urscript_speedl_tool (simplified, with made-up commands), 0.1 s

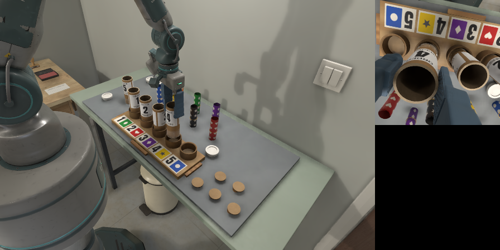R -51 482 683, 0 100 0, -62 0 78, 48. Base. Camera 667, 2 63 77, 100 -3 0

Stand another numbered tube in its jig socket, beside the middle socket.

speedl(in_tool([0.013, 0.001, 0.082, -0.09, -0.08, 0.00]), a=5)
rq_move(131)
set_base([0.000, 0.000, 0.00])
